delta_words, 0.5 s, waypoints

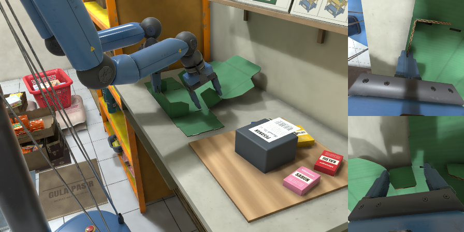R 91 484 991, 32 94 13, -87 35 -36, 79. L -96 471 1074, -1 100 -1, 93 1 37, 2. Base. Camera 1401, -3 48 87, 100 6 0

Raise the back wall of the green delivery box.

R left 43 up 29 near 16 tipnear 8 tipleft 19 close 1 L right 1 down 3 away 1 ccw 2 close 1 B500500500
